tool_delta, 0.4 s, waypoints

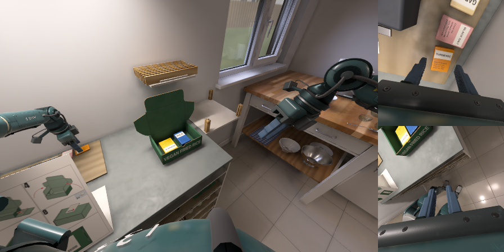R 245 281 296, -40 91 10, 89 36 28, 22. L -574 503 448, 0 99 10, -66 -8 75, 60. Base. Head 12 40. Camera 558, 0 64 77, 100 0 0

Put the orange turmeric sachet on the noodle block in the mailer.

R500500500 L501500533500500500500 B500500500
